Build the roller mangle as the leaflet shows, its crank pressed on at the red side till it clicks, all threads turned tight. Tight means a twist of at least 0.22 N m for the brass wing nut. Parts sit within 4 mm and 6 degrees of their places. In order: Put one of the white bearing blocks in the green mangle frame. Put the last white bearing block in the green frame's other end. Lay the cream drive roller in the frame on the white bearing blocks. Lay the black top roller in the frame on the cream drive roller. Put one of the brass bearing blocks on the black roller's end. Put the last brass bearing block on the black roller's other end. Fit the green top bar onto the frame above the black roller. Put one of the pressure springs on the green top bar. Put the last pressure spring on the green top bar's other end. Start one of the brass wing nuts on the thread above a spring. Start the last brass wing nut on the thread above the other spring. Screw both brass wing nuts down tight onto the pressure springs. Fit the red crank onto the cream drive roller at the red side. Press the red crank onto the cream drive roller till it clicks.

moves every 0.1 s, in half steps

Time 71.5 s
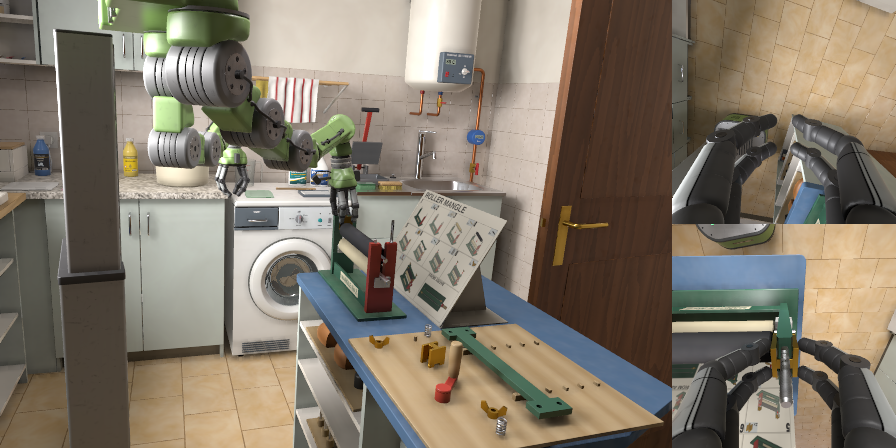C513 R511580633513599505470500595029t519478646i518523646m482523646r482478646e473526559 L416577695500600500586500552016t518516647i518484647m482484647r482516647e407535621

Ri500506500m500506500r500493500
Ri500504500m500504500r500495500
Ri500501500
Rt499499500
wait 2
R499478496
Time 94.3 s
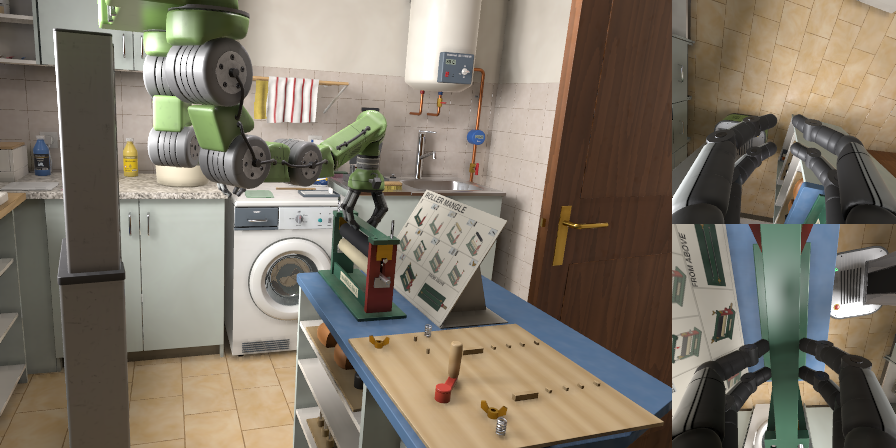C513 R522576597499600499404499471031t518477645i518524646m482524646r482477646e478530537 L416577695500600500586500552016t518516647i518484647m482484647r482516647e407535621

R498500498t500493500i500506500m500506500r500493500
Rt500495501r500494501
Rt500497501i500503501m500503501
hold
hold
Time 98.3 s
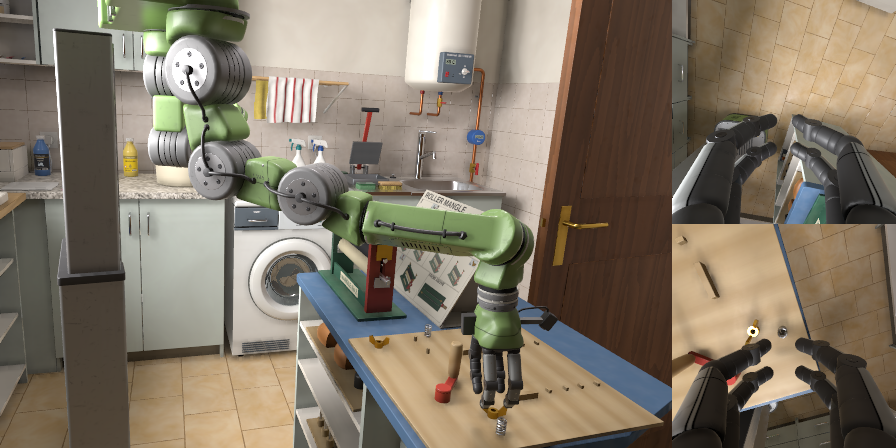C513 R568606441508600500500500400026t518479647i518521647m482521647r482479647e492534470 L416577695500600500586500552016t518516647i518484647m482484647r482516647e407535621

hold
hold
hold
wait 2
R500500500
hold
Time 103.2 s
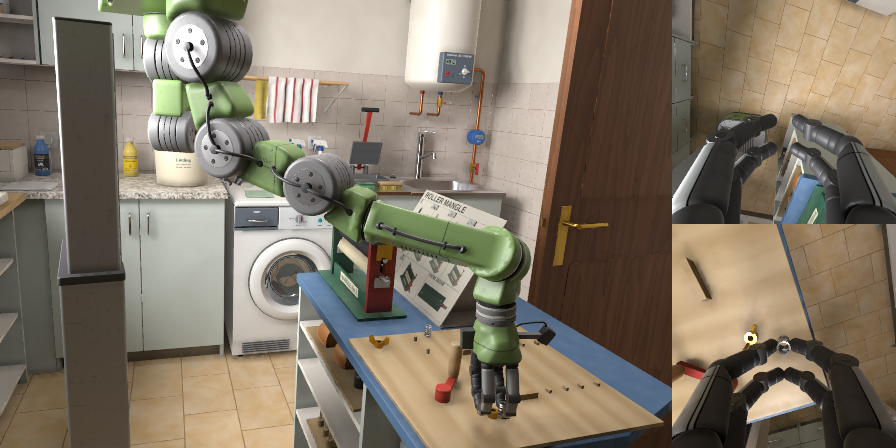C513 R569611443509600500498500400011t518487647i518514646m482507644r482493644e493530470 L416568695500600500586500552016t518516647i518484647m482484647r482516647e407526621

R486434558500502500500t500503499i500496498m500503501r500497501
R481438584t500502499i500496499m500504501r500496501
R478438598500502502500i500497499r500496501
R477436604502504502500i500497499m500503501r500497501
R477436604502504502500
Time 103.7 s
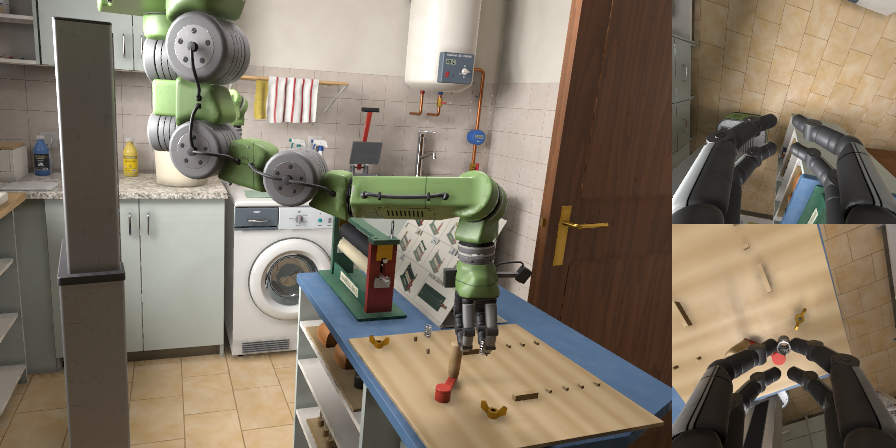C513 R564593465509600499496499400013t518486647i518514647m482511645r482488645e482529481 L416568695500600500586500552016t518516647i518484647m482484647r482516647e407526621

R477436604502504502500t500505499i500494498m500498500r500502500
R477436604502504502500t500506498i500492497m500495498r500505498
R478436602
R477436604502502502500t500504499i500493498m500499500r500501500
R477436604502504502500t500503499i500495499m500502501r500498501e500484533
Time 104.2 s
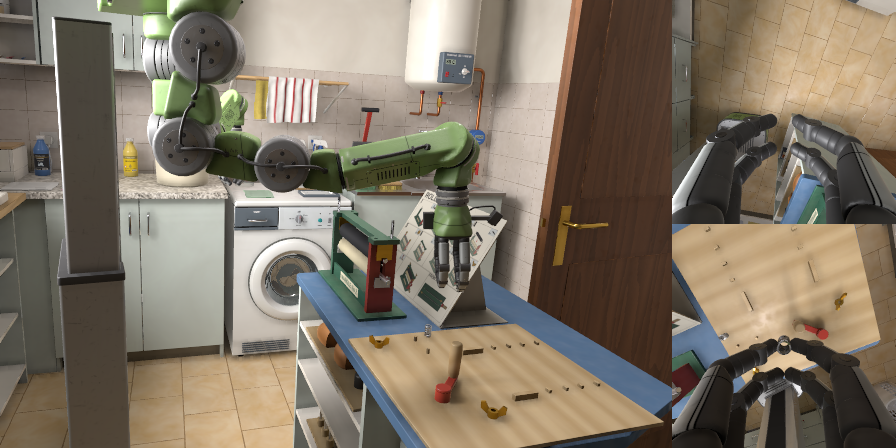C513 R558575494509600499493499400012t518487647i518514646m482508644r482492644e476525491 L416568695500600500586500552016t518516647i518484647m482484647r482516647e407526621

R477436604500504502500t500502499i500496499m500503501e504486533
R477436604500504502500m500503501r500497501e508486536
R475442605502504502500i500497499e510484536
R471450607m500502501r500498501e509482538
R467454608502502502500r500498501
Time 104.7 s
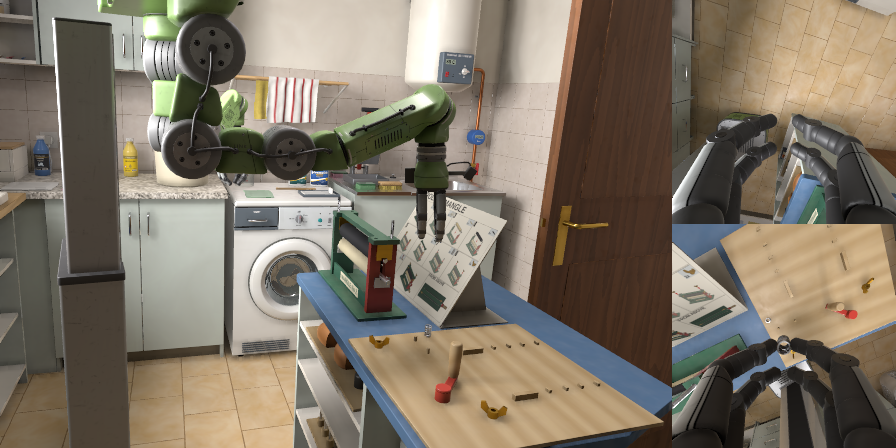C513 R551559523508600498489499401013t518486647i518514647m482511646r482488645e477521500 L416568695500600500586500552016t518516647i518484647m482484647r482516647e407526621

R460462609502504502500t500502499
R456472610m500501500
R454478610500504500500
R452486609
R448492609502502502500
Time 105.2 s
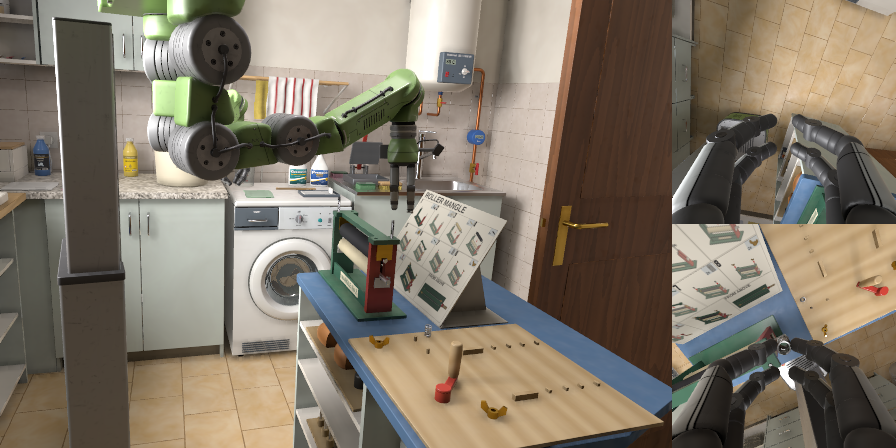C513 R540552554507600497486498401013t518486647i518515647m482512646r482487646e476516513 L416568695500600500586500552016t518516647i518484647m482484647r482516647e407526621

R446498606502504502500
R446500606m500499500e496486554
R446498606502502500500i500496499r500501500e496484556
R445498606502504500500e497488562
R445500606e494490566
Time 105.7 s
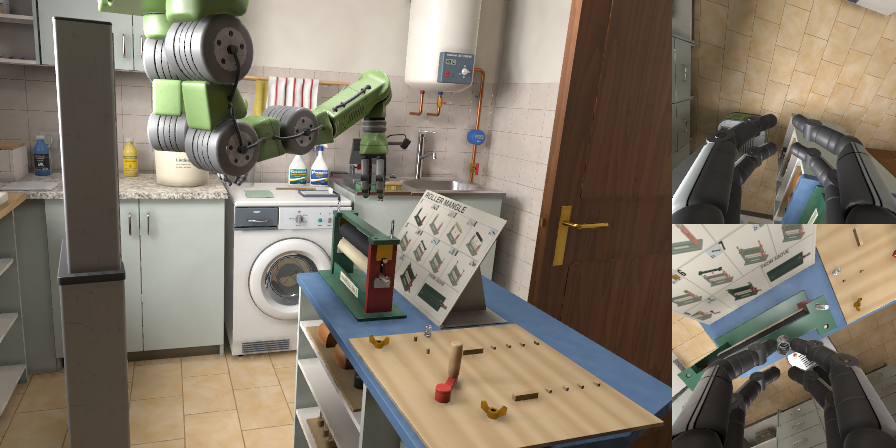C513 R525552585506600496483497402013t518486647i518514647m482512646r482488646e475512529 L416568695500600500586500552016t518516647i518484647m482484647r482516647e407526621

R446498608502502500500
R448498609504504501500i500497499m500501500r500499500
R448498607504504501500
R447498604502502500500
R450498601502502500500
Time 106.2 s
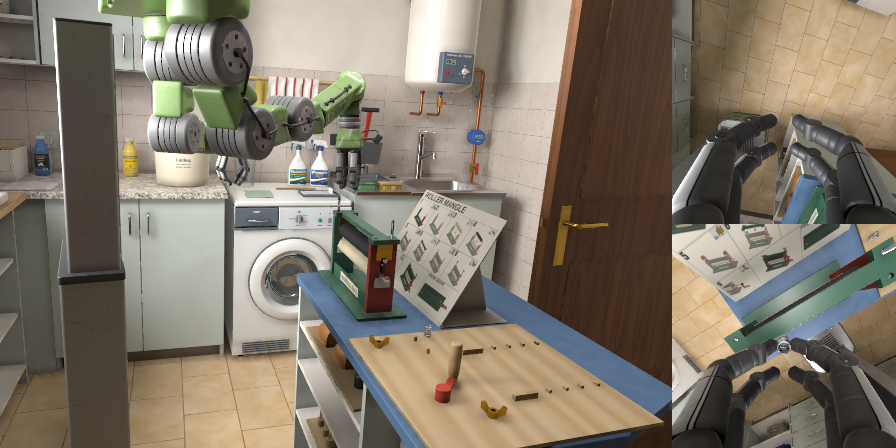C513 R510552615505600496480497402013t518486647i518514647m482512646r482487646e473507550 L416568695500600500586500552016t518516647i518484647m482484647r482516647e407526621

R456500586t500502500
R466502567504502499500
R478510545
R488518524504502501500
R496522509
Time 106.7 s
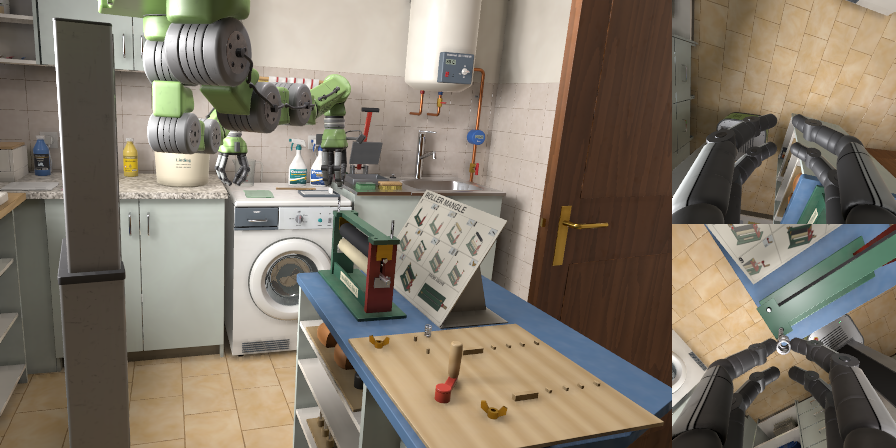C513 R501555633505600496478497403013t518486647i518514647m482513646r482487646e471500563 L416568695500600500586500552016t518516647i518484647m482484647r482516647e407526621

R500520500
R501512496
L498498498
hold
hold
Ri500498499
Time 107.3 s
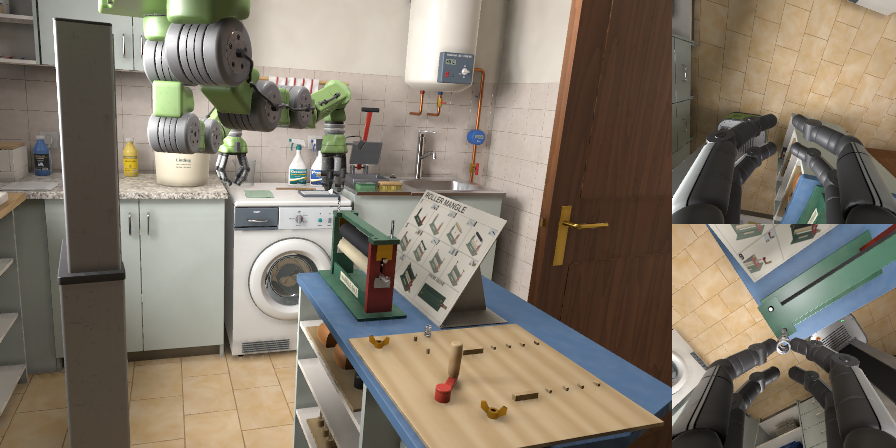C513 R501558633505600497478498403013t518486647i518515647m482513646r482487646e471502563 L416568695500600500586500552016t518516647i518484647m482484647r482516647e407526621

hold
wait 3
R497496491
hold
hold
hold
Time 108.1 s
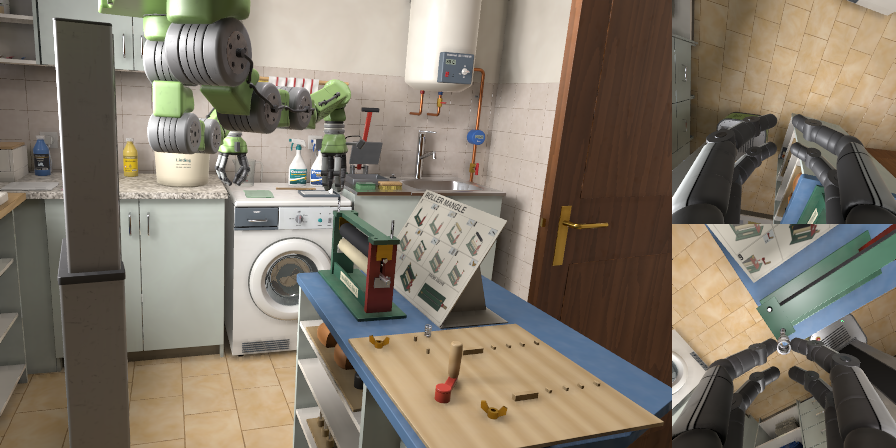C513 R501557633505600497478498403013t518486647i518515647m482513646r482487646e471502562 L416568695500600500586500552016t518516647i518484647m482484647r482516647e407526621

R497508493
R497518493502498498500
R499526494
R499532494502500500500
R499536496
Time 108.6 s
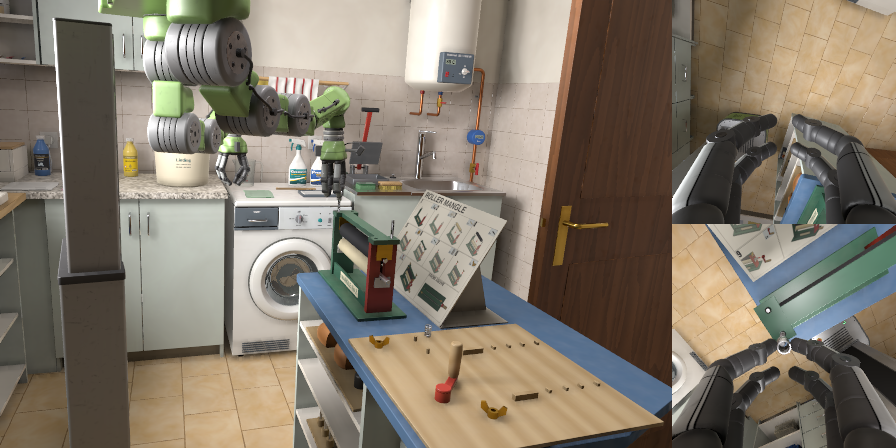C513 R501563632505600498478499402013t518486647i518515647m482513646r482487646e471507561 L416568695500600500586500552016t518516647i518484647m482484647r482516647e407526621

R499538496
R497530493
R497522493t500501499
Rt500501500i500499500
R499502496t500499500i500501500
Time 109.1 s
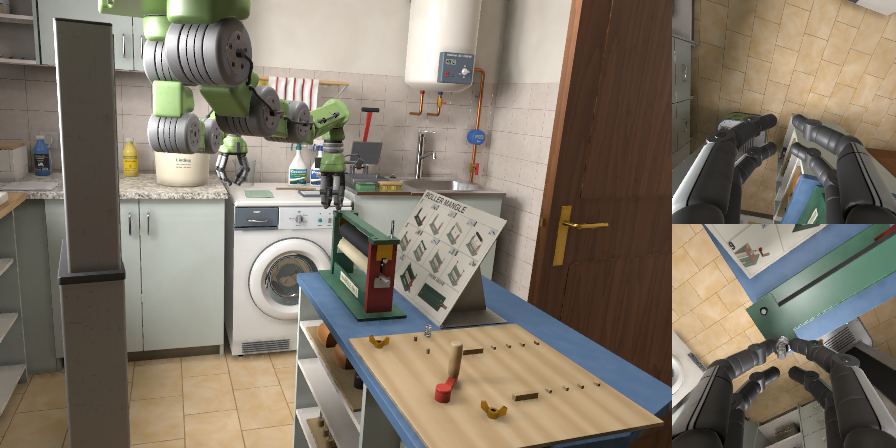C513 R501571632505600498478499402013t518485647i518514647m482513646r482487646e471510561 L416568695500600500586500552016t518516647i518484647m482484647r482516647e407526621

R499498496t500499500i500502500m500502500r500498500
Rt500498500i500503500m500503500r500497500
Rt500498500i500503500m500504500r500496500
Rt500494500i500506500m500506500r500494500
Rm500506500r500494500
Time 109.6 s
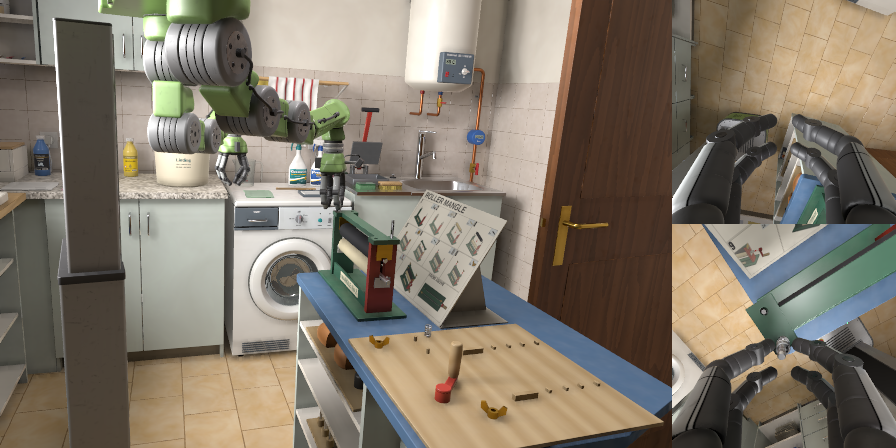C513 R501571632505600498478499402020t518482647i518518647m482516646r482483646e471510561 L416568695500600500586500552016t518516647i518484647m482484647r482516647e407526621

Rt500496499m500505501
Rt500499499
hold
hold
R499476496
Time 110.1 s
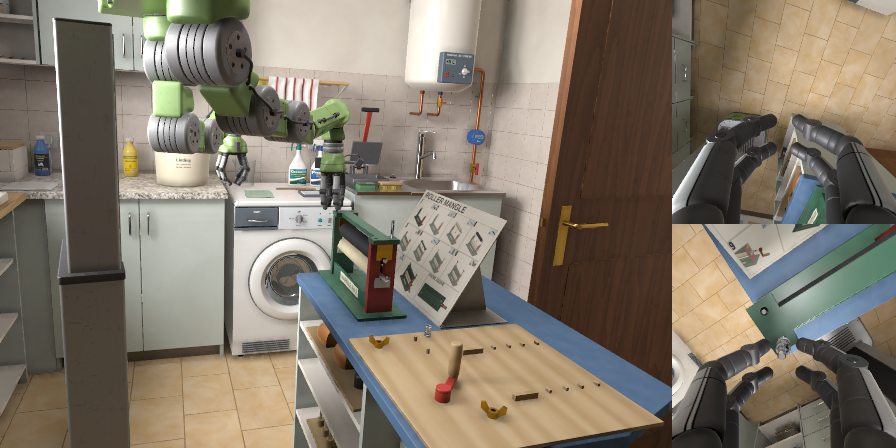C513 R501570632505600498478499402028t518478646i518522647m482521647r482479646e471510561 L416568695500600500586500552016t518516647i518484647m482484647r482516647e407526621

R499454494i500499500m500499500
R504444491t500501500m500499500
R511446482500502500500m500500499
R528458466500504500500m500501500
R545476451498506500500m500501500
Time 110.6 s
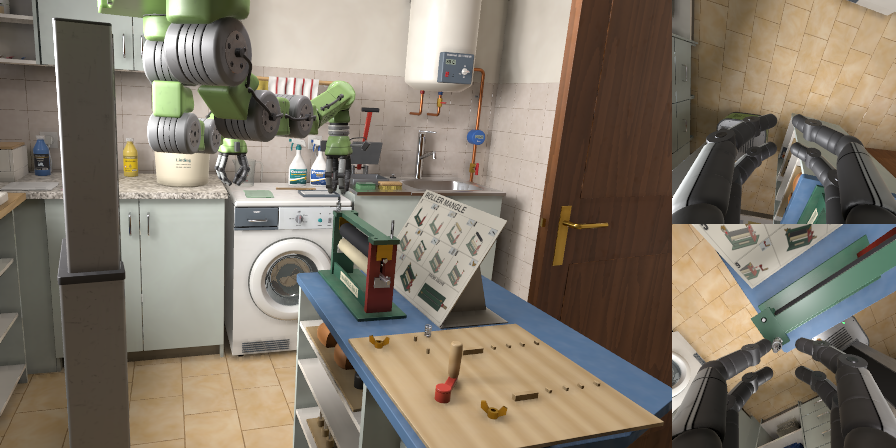C513 R506558628505600499476500403026t518479646i518521647m482521646r482479646e472507559 L416568695500600500586500552016t518516647i518484647m482484647r482516647e407526621

R562488436498506500500
R575494424500508500500
R580498417500510500500
R582500415498510498500
R582500415498510498500
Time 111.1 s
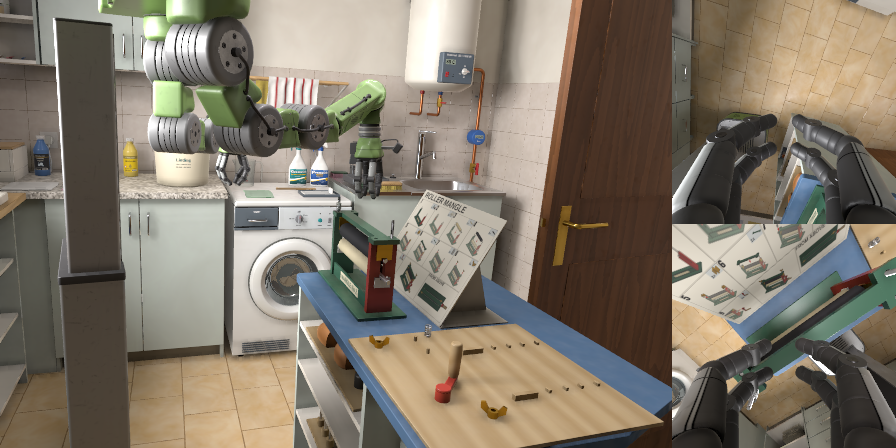C513 R528557607506600498468500405026t518479646i518521647m482521646r482479646e481512547 L416568695500600500586500552016t518516647i518484647m482484647r482516647e407526621

R582498417498510500500
R582498417498508500500
R580504415498510498500
R575512410498510498500
R566522406498510498500
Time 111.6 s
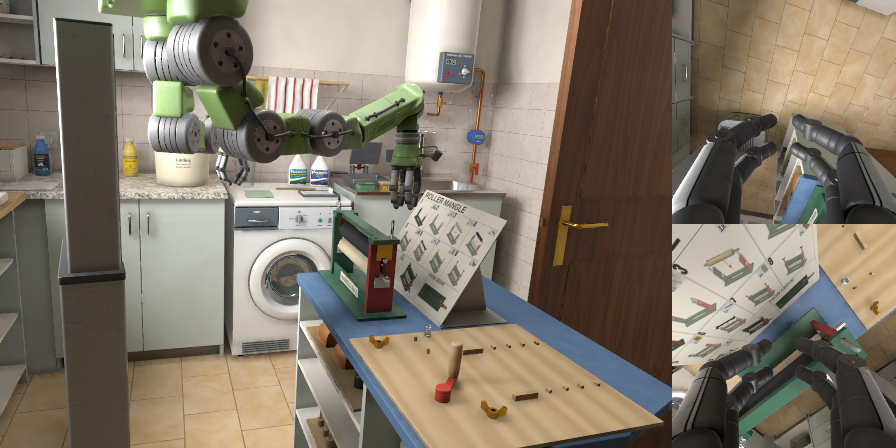C513 R550559584506600497460499408026t518479646i518521647m482521646r482479646e490514535 L416568695500600500586500552016t518516647i518484647m482484647r482516647e407526621

R554536404500512498500
R540548403500512500500
R527560405498510500500
R514568409498510498500
R502576411498510498500
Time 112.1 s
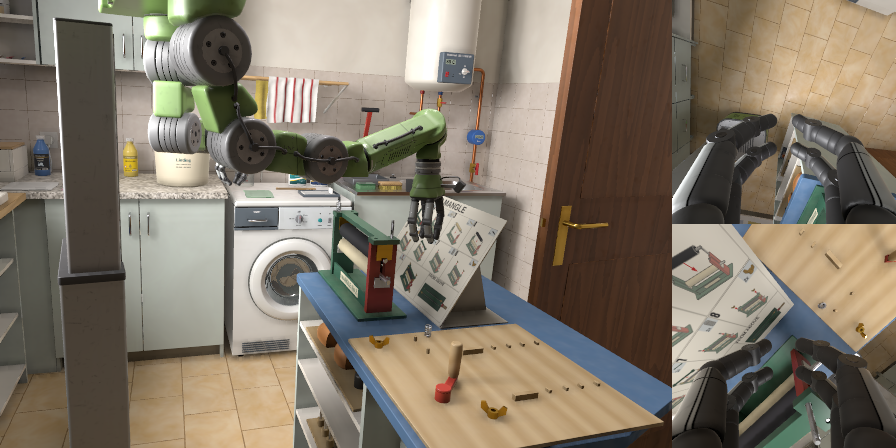C513 R558575559507600496450500413026t518479646i518521647m482521646r482479646e491525521 L416568695500600500586500552016t518516647i518484647m482484647r482516647e407526621

R493580415500510498500
R488584419500510498500
R488582421498510500500
R489578427498508500500
R491570439500506498500
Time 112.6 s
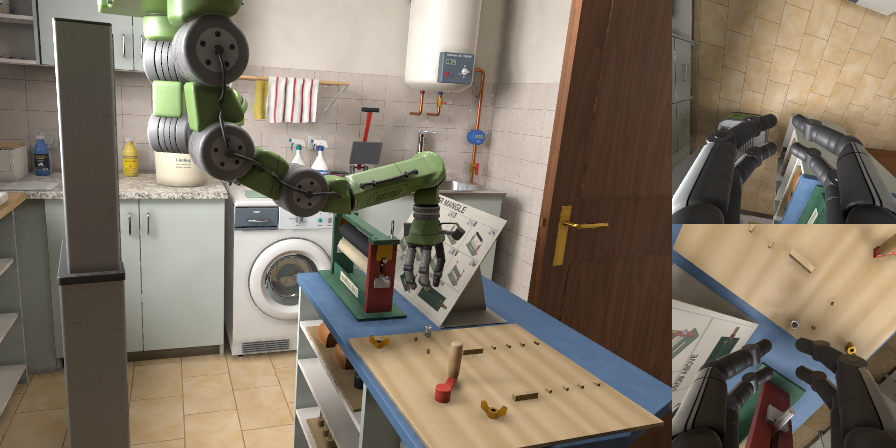C513 R556597538507600495443500418026t518479646i518521647m482521646r482479646e483540508 L416568695500600500586500552016t518516647i518484647m482484647r482516647e407526621

R493560458500504498500
R496552477
R497540491500502500500
R499526496
R498512498
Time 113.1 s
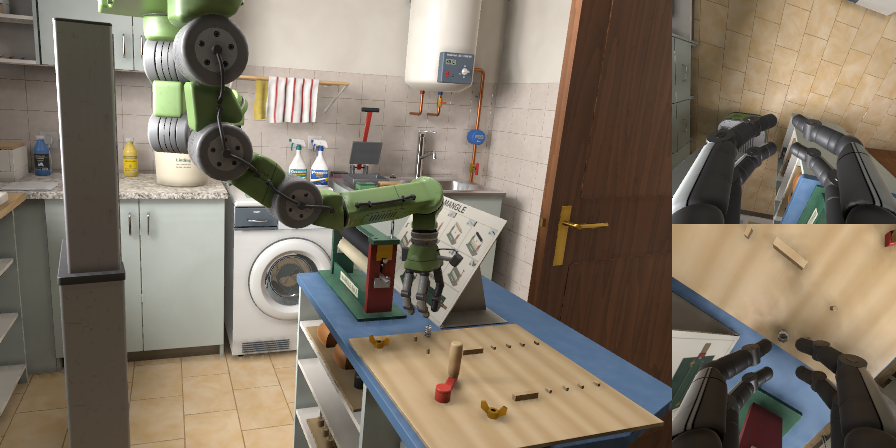C513 R555609534507600495441500419026t518479646i518521647m482521646r482479646e480545505 L416568695500600500586500552016t518516647i518484647m482484647r482516647e407526621

hold
hold
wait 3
R500500500
hold
hold
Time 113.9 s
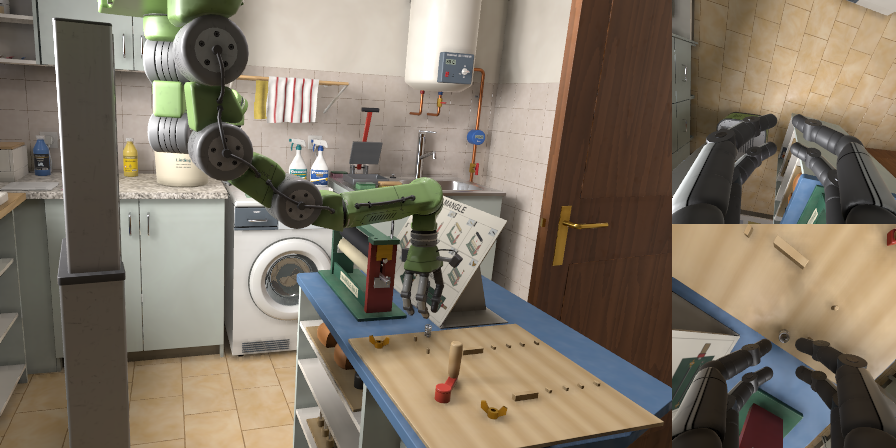C513 R555609534507600495441500419026t518479646i518521647m482521646r482479646e480545505 L416568695500600500586500552016t518516647i518484647m482484647r482516647e407526621

hold
R500514498
R500530498500502500500
R500536500
R498536500500502500500t500502500i500497500m500497500r500502500
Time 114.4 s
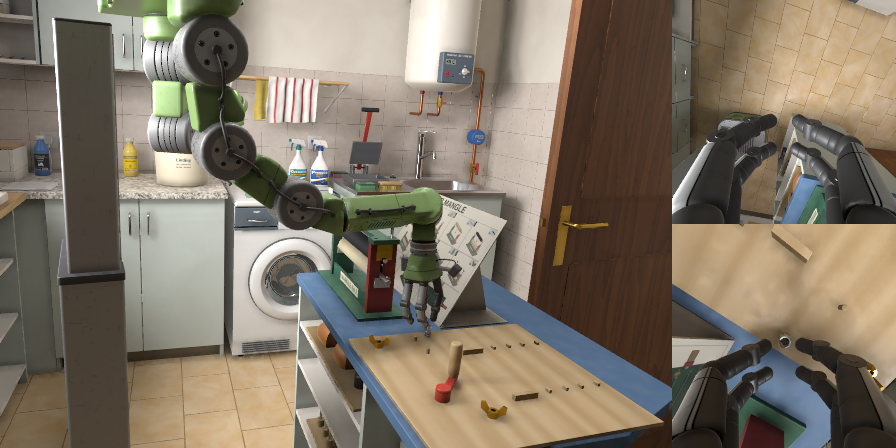C513 R555615534507600494440499420026t518479646i518521647m482521646r482479646e481546506 L416568695500600500586500552016t518516647i518484647m482484647r482516647e407526621

R498528498t500504500i500495500m500495500r500504500
R499520496t500504500i500495500
R501510496t500504500i500495500m500495500r500504500
R498502498t500503500i500497500r500504500
Ri500496499m500497499r500503499
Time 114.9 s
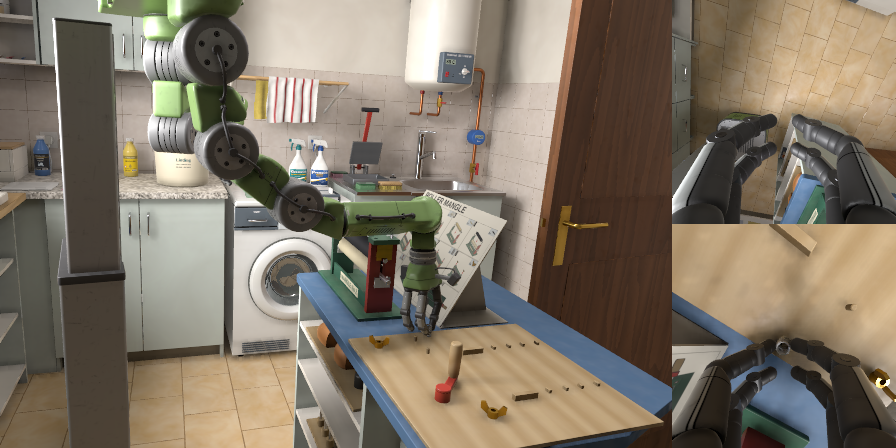C513 R555619534507600494440499420015t518485646i518515647m482515647r482484646e481547506 L416568695500600500586500552016t518516647i518484647m482484647r482516647e407526621

Rt500506498i500491497m500492497r500508498
Rt500509497i500486495m500488495r500512496
Rt500509496i500487495m500489496r500511496
R500496498t500509496i500487495m500492497r500508497
R498476498t500509497i500488496m500496499r500504499
